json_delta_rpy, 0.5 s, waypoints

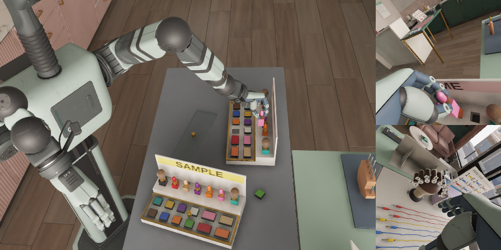R 462 -188 449, 0 0 -100, 100 0 0, 81, tips 13 -10 103, 18 89 104, 3 90 105, -11 90 102. L 451 472 171, 32 -2 -95, -19 -98 -4, 10, tips 13 -28 104, 20 -50 106, 6 -51 105, -8 -36 47. Base. Camera 938 -328 1120, -51 47 -72, 75 65 -10

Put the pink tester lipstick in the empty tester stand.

{"right": {"position": {"x": -0.2, "y": 0.7, "z": 0.1}, "rotation": {"roll": -0.1, "pitch": 0.0, "yaw": 0.0}}, "left": {"position": {"x": 24.5, "y": -7.0, "z": -60.6}, "rotation": {"roll": 0.7, "pitch": 0.5, "yaw": 0.5}, "grip": 0.00, "thumb": {"thumb_x": 0.3, "thumb_y": -7.0, "thumb_z": -1.7}, "index": {"index_x": -0.8, "index_y": 4.0, "index_z": -1.2}, "middle": {"middle_x": -0.2, "middle_y": 3.4, "middle_z": -1.3}, "ring": {"ring_x": 0.0, "ring_y": 0.0, "ring_z": -0.1}}, "base": {"forward": 0.1, "left": 0.1, "turn_left": 0.0}}
